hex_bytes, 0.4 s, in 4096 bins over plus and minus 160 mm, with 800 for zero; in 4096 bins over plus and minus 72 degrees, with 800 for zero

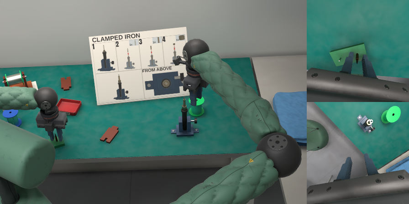R 85 1171 1345, 0 100 1, 49 -1 87, 34. L -473 1393 1400, 0 100 0, 99 0 -13, 24. Base. Camera 2228, -4 66 75, 100 6 0

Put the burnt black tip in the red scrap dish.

6E971C7F7800800800B108057F2808800800800C78800800800
